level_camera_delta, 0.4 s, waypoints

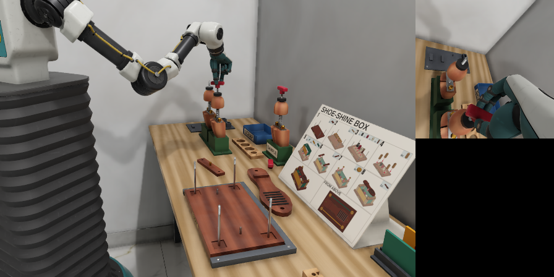R 40 232 1397, 0 100 0, 38 0 93, 15, tips 14 31 124, 24 59 125, 7 61 125, -10 40 60, -21 40 54. Base. Camera 536, 0 33 94, 100 1 0

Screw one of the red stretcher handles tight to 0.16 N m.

R500501501499602500486t503518494i498490497m499489496r500501497l500501497 B500500500
